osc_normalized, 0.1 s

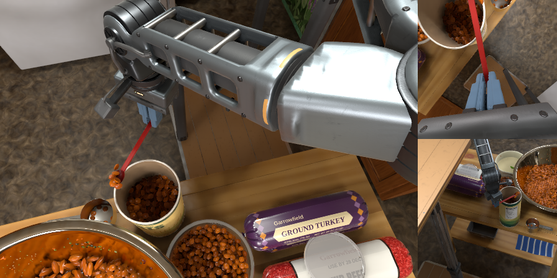R 446 -354 302, 7 -6 -100, -64 -77 1, 8. Camera 741 -336 838, -38 13 -92, 26 97 3

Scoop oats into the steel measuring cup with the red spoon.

[-0.046, -0.123, -0.007, 0.000, 0.000, 0.000, 0.88]
